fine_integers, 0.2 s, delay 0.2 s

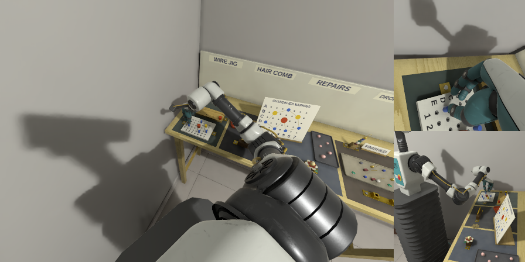R 490 -366 893, -6 2 -100, 95 -31 -6, 12, tips 16 33 125, 23 60 126, 7 60 125, -10 40 66, -21 39 59. Base. Head -40 49. Camera 71 -56 1435, 47 -42 -77, -64 -76 2
49005,-36562,89284,-25088,-18134,571,1228,1586,3276,12504,2336,6026,12554,654,5982,12485,-998,4003,6575,-2147,3866,5900,0,0,0,-7008,8490

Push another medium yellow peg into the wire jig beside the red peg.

50748,-38944,90735,-25720,-18096,19,1671,1487,2930,12487,2336,6425,12554,654,6482,12585,-1004,4033,6556,-2121,3868,5867,-8,2,0,-7001,8491
